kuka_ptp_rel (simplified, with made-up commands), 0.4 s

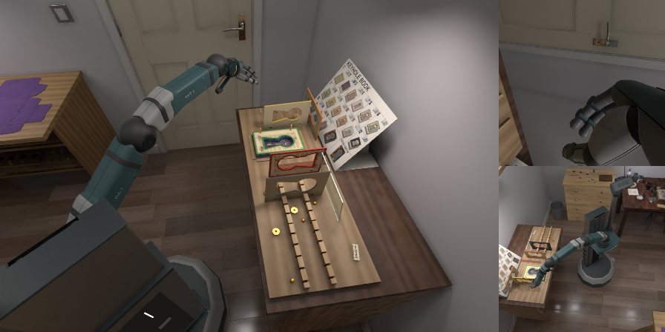R joints 82 49 40 30 -62, 153 -820 246, -45 -63 -64, 80 -60 3, 19, tips 15 30 125, 24 64 126, 6 64 125. Torso joints 486. Base. Camera -475 -128 811, 44 -46 -77, -73 -68 -2

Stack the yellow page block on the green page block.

GRIP(19.5)
SET_base({forward -67.0, left 0.1, turn_left -0.15})
